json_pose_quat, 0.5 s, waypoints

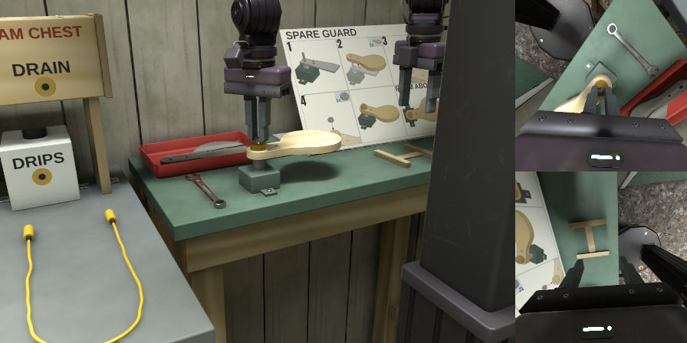R 341 -283 128, 0 0 -100, -100 -3 0, 64. L 361 59 103, 0 0 -100, 80 60 0, 12. Base. Camera -378 377 330, 86 -37 -35, -40 -92 -2
{"right": {"position": [0.341, -0.283, 0.128], "rotation": [0.001, 0.716, -0.698, -0.001], "gripper": 0.064}, "left": {"position": [0.361, 0.059, 0.103], "rotation": [0.001, -0.446, -0.895, -0.001], "gripper": 0.012}, "base": [0.000, 0.000, 0.000]}

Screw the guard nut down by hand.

{"right": {"position": [0.342, -0.283, 0.128], "rotation": [0.002, 0.716, -0.698, 0.000]}, "left": {"position": [0.361, 0.058, 0.103], "rotation": [0.001, -0.839, -0.544, -0.003], "gripper": 0.000}}
